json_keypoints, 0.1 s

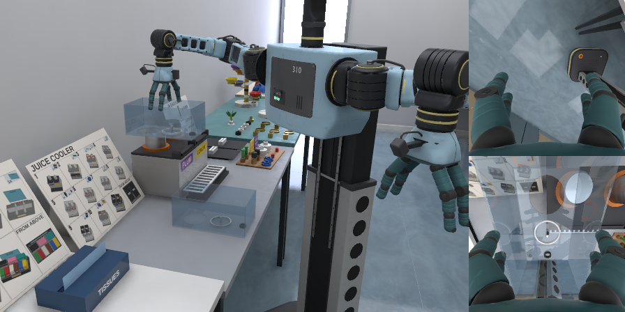R 315 -453 366, 1 -1 -100, -72 -69 0, 112, tips 19 -75 125, 19 77 124, -19 78 124, -19 -75 125. L 236 527 378, 0 0 -100, 0 -100 0, 112, tips 19 66 131, 19 -66 131, -19 -66 131, -19 66 131. Base. Camera 823 912 677, -47 -82 -33, -87 50 2
{"right": {"points": [313.5, -452.8, 486.4, 362.2, -407.7, 366.6, 267.3, -499.1, 366.1], "thumb": [18.9, -75.0, 124.9], "index": [18.6, 77.1, 123.8], "middle": [-18.6, 77.6, 123.8], "ring": [-18.6, -75.2, 124.9]}, "left": {"points": [236.0, 527.1, 497.9, 235.7, 461.1, 378.0, 235.7, 592.8, 377.8], "thumb": [18.6, 66.1, 131.0], "index": [18.6, -66.1, 131.0], "middle": [-18.6, -66.1, 131.0], "ring": [-18.6, 66.1, 131.0]}, "base": [0.0, 0.0, 0.000]}

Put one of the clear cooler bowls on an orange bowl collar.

{"right": {"points": [277.7, -506.0, 486.0, 325.2, -461.2, 365.7, 230.6, -552.9, 366.3], "thumb": [18.8, -45.1, 133.3], "index": [18.6, 28.8, 133.1], "middle": [-18.6, 24.7, 132.8], "ring": [-18.6, -31.2, 133.0]}, "left": {"points": [235.5, 527.1, 498.0, 235.3, 461.1, 378.1, 235.2, 592.8, 377.9]}, "base": [0.1, 0.2, 0.000]}
